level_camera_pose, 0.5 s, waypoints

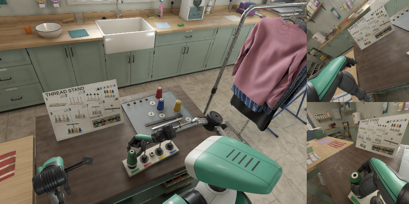R -38 837 505, -47 69 -55, -77 0 64, 22, tips 16 20 124, 15 69 125, 7 45 63, -10 43 56, -22 42 50. L -271 681 299, 0 100 0, 57 0 -82, 96, tips 15 12 123, 21 -106 124, 4 -106 125, -13 -107 122, -28 -104 102. Base. Camera 975, 6 68 73, 100 -8 0
R491709376453569445423500564022t500500500i500500500m500500500r500500500l500500500 L432670325500600500557500418096t500500500i500500500m500500500r500500500l500500500 B500500500

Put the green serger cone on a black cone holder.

R491715376453569445424500564007t502517496i502483496r500499500
